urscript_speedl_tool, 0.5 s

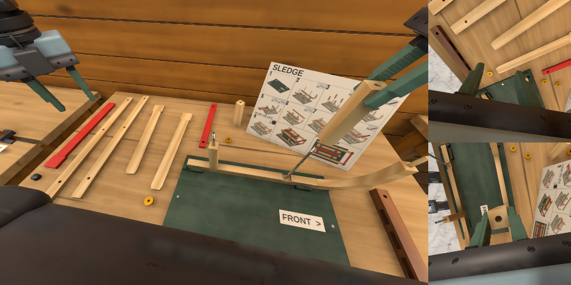R 253 136 205, -36 93 6, 17 0 98, 28. L -325 205 284, 0 100 0, 77 0 64, 52. Base. Head 10 52. Camera 514, 0 79 61, 100 0 0

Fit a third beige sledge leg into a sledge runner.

speedl(in_tool([0.000, 0.000, 0.000, 0.00, 0.00, 0.00]), a=5) # right
rq_move(254) # right
speedl(in_tool([0.000, 0.000, 0.000, 0.00, 0.00, 0.00]), a=5) # left
rq_move(135) # left
set_base([0.021, 0.007, 0.000])
set_head([0.00, 0.00])
